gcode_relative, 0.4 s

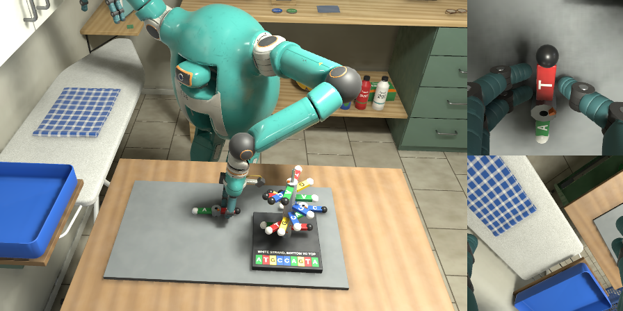R 313 -201 459, 0 0 -100, 0 100 0, 126, tips 0 -75 146, 12 74 147, -12 74 147. L 429 332 32, 9 -14 -99, 83 56 0, 23, tips 0 20 145, 12 -20 147, -12 -19 146. Base. Camera 1139 822 949, -64 -43 -64, -56 83 0

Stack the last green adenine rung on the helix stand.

T2 G91 G1 X-0.1 Y-0.3 Z-1.5 A0.0 B0.0 C0.0 S14.7
T2 M100 (thumb) 0.0 -4.2 0.0
T2 M100 (index) 0.0 5.8 -0.4
T2 M100 (middle) 0.0 3.5 0.1
